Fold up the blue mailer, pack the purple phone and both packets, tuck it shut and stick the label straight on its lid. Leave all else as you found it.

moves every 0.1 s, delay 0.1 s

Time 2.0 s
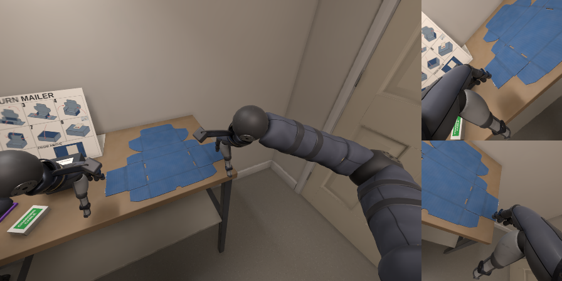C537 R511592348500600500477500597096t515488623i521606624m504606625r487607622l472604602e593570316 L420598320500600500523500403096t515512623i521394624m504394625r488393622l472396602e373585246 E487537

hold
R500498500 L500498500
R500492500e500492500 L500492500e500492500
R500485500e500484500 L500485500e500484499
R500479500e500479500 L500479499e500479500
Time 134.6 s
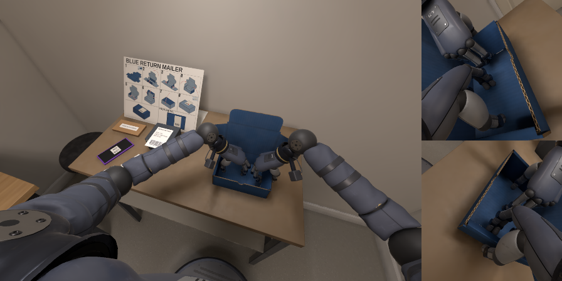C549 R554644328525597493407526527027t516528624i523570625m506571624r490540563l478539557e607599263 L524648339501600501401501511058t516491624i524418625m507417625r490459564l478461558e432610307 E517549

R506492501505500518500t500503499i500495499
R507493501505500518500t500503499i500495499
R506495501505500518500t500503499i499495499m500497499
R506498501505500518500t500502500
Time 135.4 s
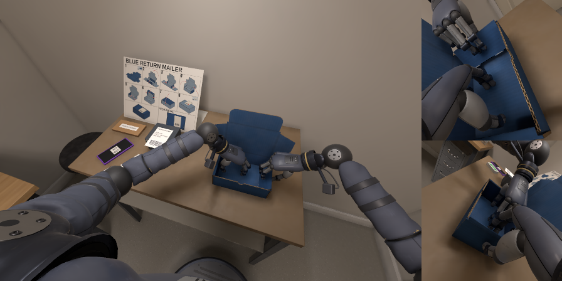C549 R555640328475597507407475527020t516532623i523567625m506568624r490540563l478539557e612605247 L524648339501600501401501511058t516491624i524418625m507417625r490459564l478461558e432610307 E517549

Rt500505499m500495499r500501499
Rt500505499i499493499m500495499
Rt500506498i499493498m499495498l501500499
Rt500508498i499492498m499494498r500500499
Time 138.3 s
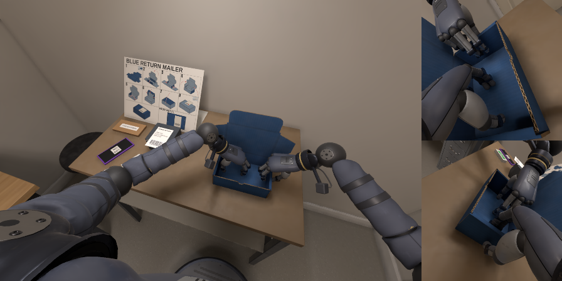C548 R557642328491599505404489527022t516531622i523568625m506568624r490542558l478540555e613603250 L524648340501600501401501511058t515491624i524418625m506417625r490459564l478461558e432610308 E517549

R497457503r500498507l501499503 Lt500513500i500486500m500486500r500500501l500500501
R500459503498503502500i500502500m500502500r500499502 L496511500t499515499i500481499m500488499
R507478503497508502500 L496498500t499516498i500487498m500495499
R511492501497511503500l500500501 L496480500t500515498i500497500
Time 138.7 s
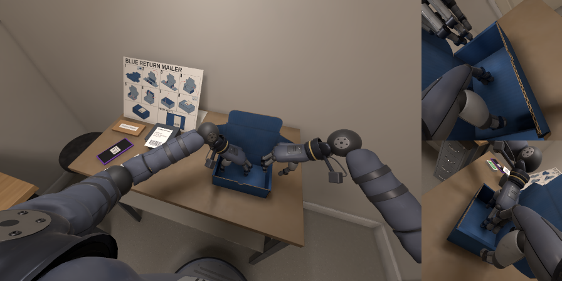C549 R556627328486599504406486531039t515520624i523574625m507574625r490540566l479539558e614599251 L523648339499600500401499511083t515501625i524403625m506402624r491460566l479461559e432610307 E517549

R511494499498512503500l500500501 L497460499500499499500t500502500i500501500m500500501
R512494497498513503500 L492453499500497499500t500498501m500501501
R512494498499513503500 L484454501500495500500t500496501
R512495499498513503500 L476465506500491500500m500501500
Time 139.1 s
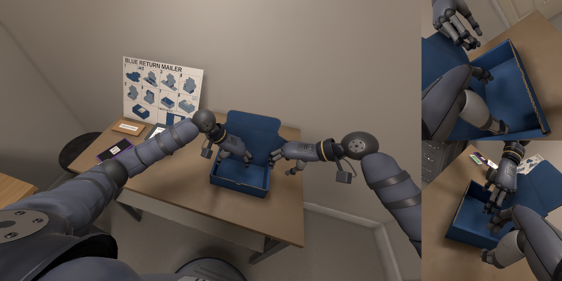C549 R561624327482598503414483549039t515520624i523574625m507574625r490540566l479539559e618598245 L520631338500600500400500508089t515506624i524402625m506402626r491460566l478461559e429606310 E517549

R511495499498513503500 L470481511499486500500
R512495499498512502500 L466491513499483500500
R512494499498512502500 L466495513500482500500
R512494498498513503500 L466496513500482500500
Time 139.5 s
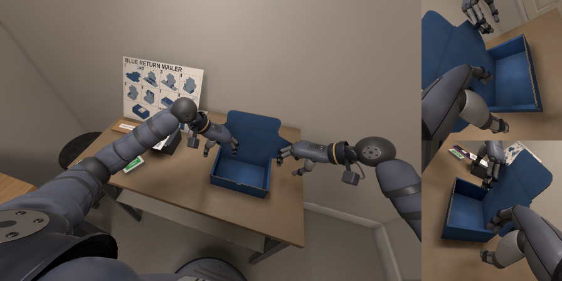C549 R567621327479598504426481565039t515520624i523574625m507574625r490540566l479539559e621597239 L507623343501600500401501486087t515504625i524402625m506402625r491460566l478461559e418602308 E517549

R512495498499513503500 L466496513500483501500
R512495499498512502500 L467496513500483501500
R512494499498512502500 L467496514500483500500
R509496499499510502500e506494491 L474497510500487500500
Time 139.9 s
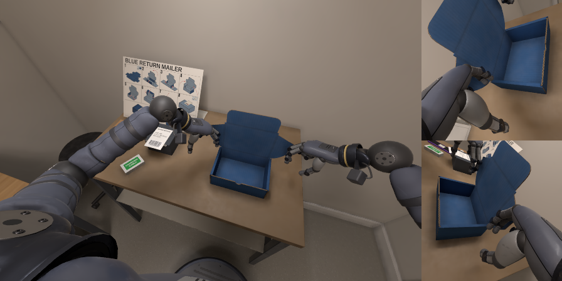C549 R572618326476597506441481579039t515520624i523574625m507574625r490540566l479539559e624595233 L492621349500600500408500460087t515504625i524402625m506402625r491460566l478461559e406599303 E517549

L488499505500494500500
R501500500 L498500501
hold
hold
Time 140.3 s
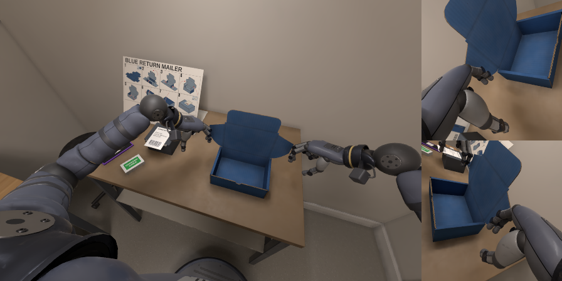C549 R574617326475597507447480582039t515520624i523574625m507574625r490540566l479539559e625593231 L487620351500600500412500452087t515504625i524402625m506402625r491460566l478461559e401597300 E517549

hold
hold
R499499498
R499499498 L500500499
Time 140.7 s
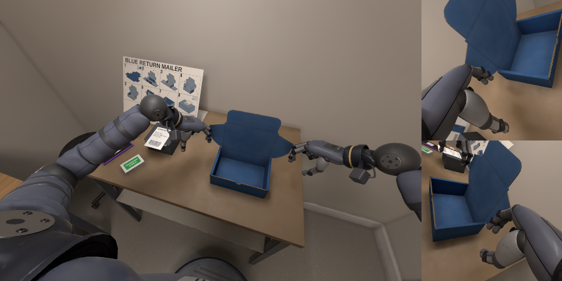C549 R574617326475597507447480582039t515520624i523574625m507574625r490540566l479539559e626593231 L487620351500600500412500452087t515504625i524402625m506402625r491460566l478461559e401597301 E517549

hold
R500500499
L499500500
hold
R499500499500501501500 L495500501500497500500t500499500i500501500
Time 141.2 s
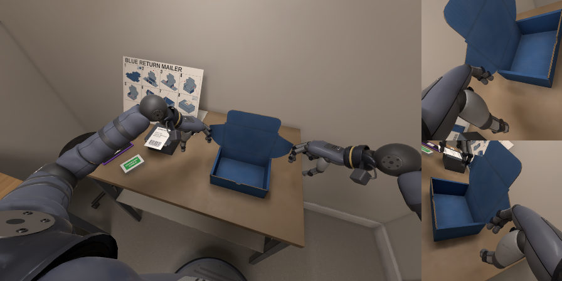C549 R573617325475597507447480582039t515520624i523574625m507574625r490540566l479539559e626593230 L486620351500600500412500452087t515504625i524402625m506402625r491460566l478461559e401597300 E517549

R499500495499504503500 L484501503500490500500
R499500492499507505500 L474501504500484500500
R498500492499508506500 L470501504500482500500
R498500493499507506500 L470501504500483500500
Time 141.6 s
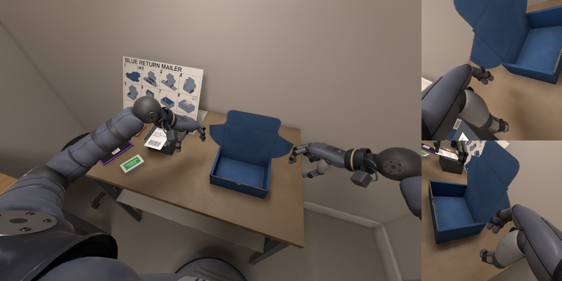C549 R573617323471596508452479585039t515520624i523574625m507574625r490540566l479539559e626593227 L480620352500600500420500440086t515503625i524403625m506402625r491460566l478461559e396595297 E517549

R499501494498507505500 L471501505500483500500
R500501495498508505500 L471501505500483500500
R500501496499508506500 L471502505500483501500
R500500498499507506500 L471502505501482501500
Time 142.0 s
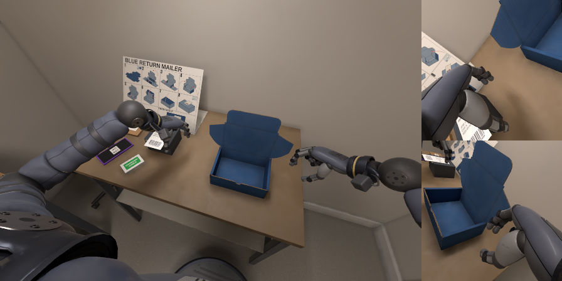C549 R572617321465593509465478591039t515520624i523574625m507574625r490540566l479539559e627593222 L467620354501600500438501421086t515503625i524403625m506402625r491460566l478461559e388591290 E517549

R501500500498507505500 L471501505501482500500
R501501502498507505500 L471501505500483500500
R501501505498507506500 L471502505500483500500
R502501508497507506500 L471502504500483500500e489487490
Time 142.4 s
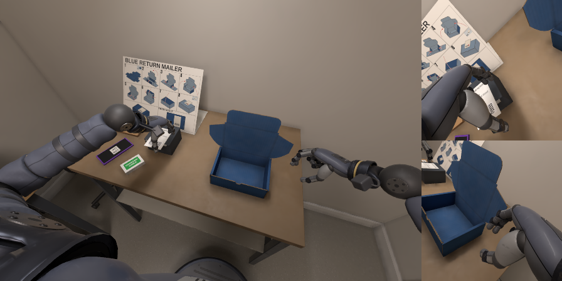C549 R572617321458590511477477595039t515520624i523574625m507574625r490540566l479539559e627593219 L454621356500600501462501407086t515503625i524403625m506402625r491460566l478461559e382587284 E517549

R504501511497507505500 L471501504500483501500
R505501514497507505500 L471501505500482501500
R505501515497507506500 L471501505500482500500
R504500515497507506500 L471501505500483500500
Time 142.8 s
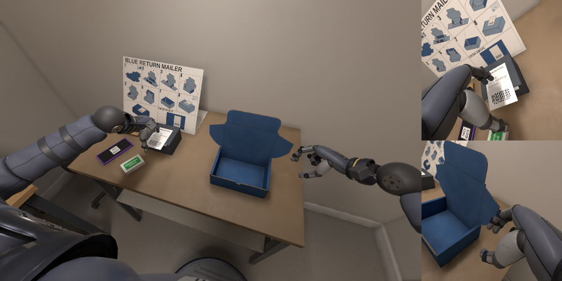C549 R574617326451587512489480597039t515520624i523574625m507574625r490540566l479539559e625596222 L441621358500600501488501401086t515503625i524403625m506402625r491460566l478461559e377582280 E517549

R504500515497507505500 L471501505500483500500
R504501515497506505500 L470501505500483501500
R505501516497506505500 L470501505500483501500
R505501516497507506500 L471501505500482500500
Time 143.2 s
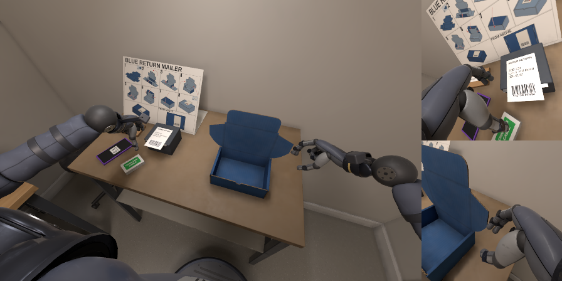C549 R575617332445582513501485599039t515520624i523574625m507574625r490540566l479539559e623598227 L427622360500600501515501401086t515503625i524403625m506402625r491460566l478461559e375580276 E517549

R505501515497507506500 L471502505500482500500
R505501515497507505500 L471501505500483501500
R505500515497507505500 L471501504500483501500
R505500515497507505500 L471502504500483500500
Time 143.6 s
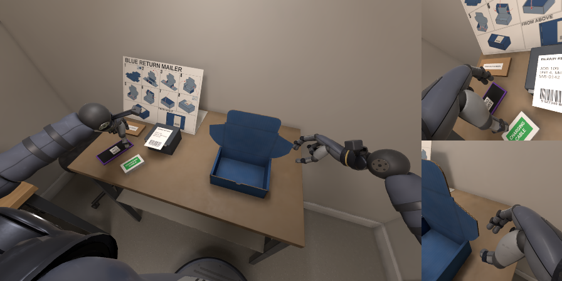C549 R577618340439578515512490599039t515520624i523574625m507574625r490540566l479539559e620601232 L414622363499600501541501409086t515503625i524403625m506402625r491460566l478461559e375581275 E517549

R504501515497507505500 L471503505500483500500
R503501516497507506500 L471506505500482501500
R501501516497507506500 L471513505500482501500e503505503
R496500516497506504500 L474523505500485500500
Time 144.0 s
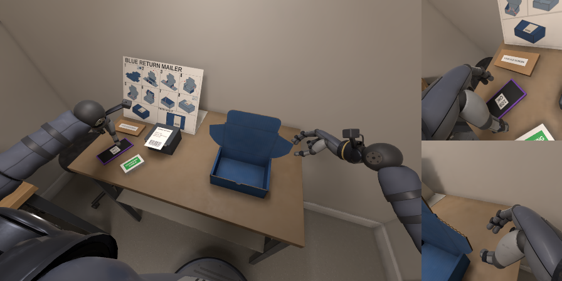C549 R579618347434573518523497597039t515520624i523574625m507574625r490540566l479539559e618602237 L401624365499600501564501423086t515503625i524403625m506402625r491460566l478461559e376583275 E517549

R485500513499504502500 L482536503500490500500
R481500509500502501500 L490538502501494500500
R488499504 L496522500
L500505499
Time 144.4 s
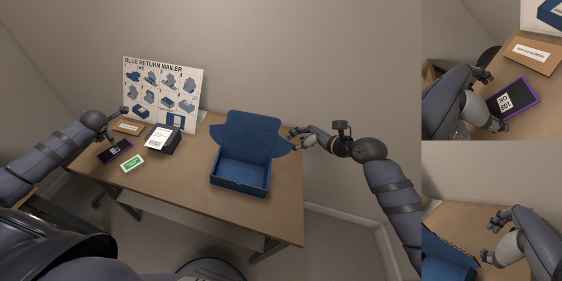C549 R574618352432571520529500596039t515520624i523574625m507574625r490540566l479539559e614604242 L393638366499600501576501435086t515503625i524403625m506402625r491460566l478461559e379589275 E517549

L501499499500500501500
L501499500
hold
hold
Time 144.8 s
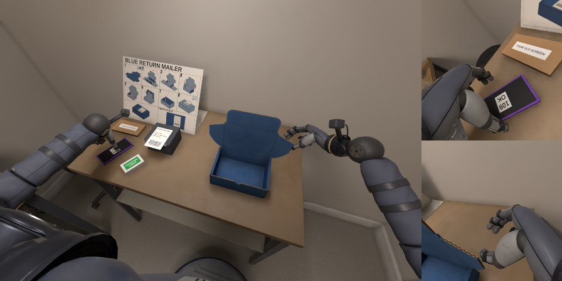C549 R573618353432571521529500596039t515520624i523574625m507574625r490540566l479539559e613604243 L392639366499600501577502436086t515503625i524403625m506402625r491460566l478461559e379590275 E517549

R500500500 L499514500
L499526500500499500500
L500525500
L500517501
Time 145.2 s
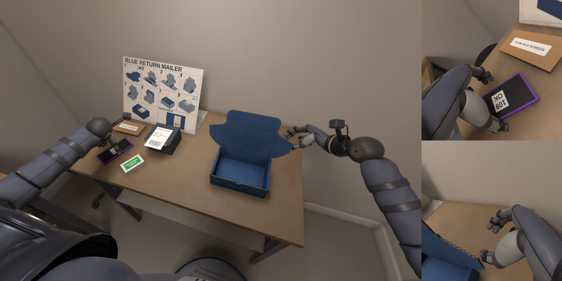C549 R573618353432571521529500596039t515520624i523574625m507574625r490540566l479539559e614604243 L392645366499600501577502436086t515503625i524403625m506402625r491460566l478461559e381592275 E517549

L500509500
hold
Lm500501500
hold
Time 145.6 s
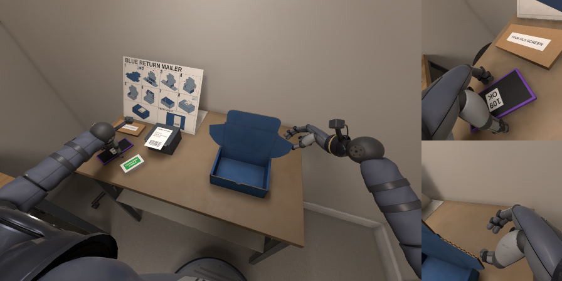C549 R573618353432571521529500596039t515520624i523574625m507574625r490540566l479539559e614604243 L392649367499600501577502436086t515504624i524403625m506403625r491460566l478461559e382594275 E517549

Lt500496500i500505500m500504500
Lt500488500i500513500m500512500
Li500513500m500512500
Lt500487500i500513500m500512500
Lt500487500i500497500m500512500
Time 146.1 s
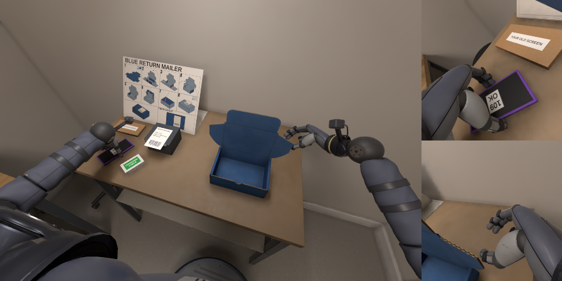C549 R573618353432571521529500596039t515520624i523574625m507574625r490540566l479539559e613604243 L392649367499600501577501436070t515499624i524415625m506413625r491460566l478461559e382595275 E517549

Lt501493501i500502500m500501500
Lt501484501i499507500m500503500r499500498l501499498
Lt502475499i499513499m500508498r500500497
Lt502474499m500510498r500500497l501500497
